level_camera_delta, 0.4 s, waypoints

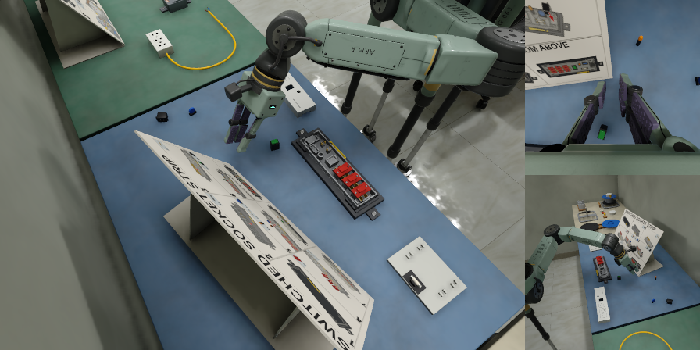R -65 558 420, -41 86 -30, -58 1 82, 21. Base. Camera 632, -2 86 51, 100 2 0

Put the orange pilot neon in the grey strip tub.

R418502515489498517500 B500500500
